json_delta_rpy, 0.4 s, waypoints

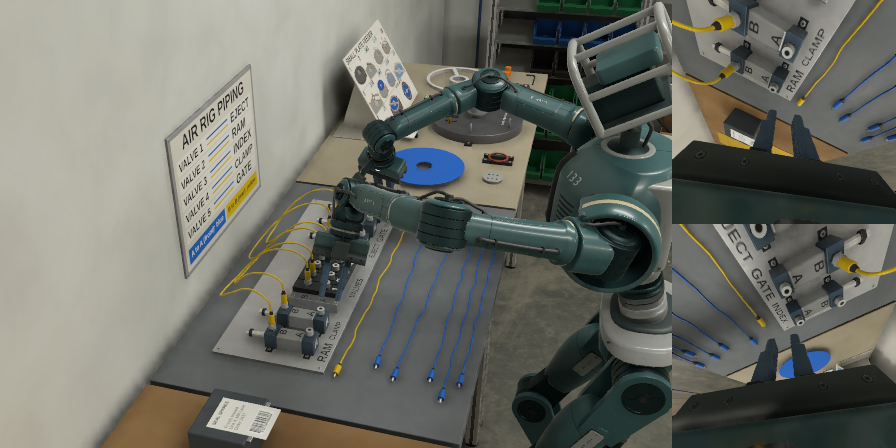R 570 -222 136, 3 -44 -90, 97 -20 13, 19. L 569 247 141, 11 47 -87, -97 -14 -20, 23. Base. Camera 146 1530 1129, 26 -81 -52, -96 -29 -2

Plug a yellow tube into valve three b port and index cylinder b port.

{"right": {"position": {"x": -46.6, "y": -36.4, "z": -64.1}, "rotation": {"roll": -20.6, "pitch": 10.0, "yaw": 6.9}}, "left": {"position": {"x": -34.2, "y": 62.9, "z": -67.3}, "rotation": {"roll": 19.5, "pitch": 13.2, "yaw": -12.1}}, "base": {"forward": 0.2, "left": 0.0, "turn_left": 0.0}}
